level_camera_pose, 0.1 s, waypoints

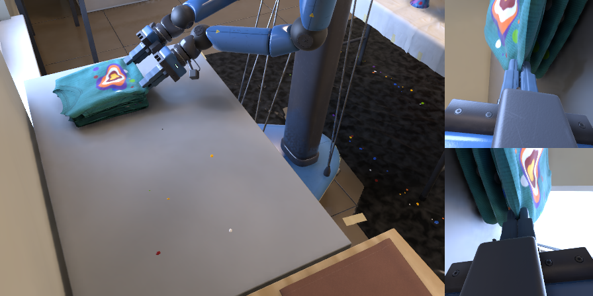R -297 764 1152, -77 47 -43, -41 -88 -23, 5. L -231 765 1032, -77 47 -44, 40 88 24, 6. Base. Camera 832, 0 71 71, 100 0 0
R426691538423547457459412477005 L442691508423547456540588524006 B500500500

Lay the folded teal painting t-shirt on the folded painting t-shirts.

R426692538423547457459412476000 L442692508423547456540588524005
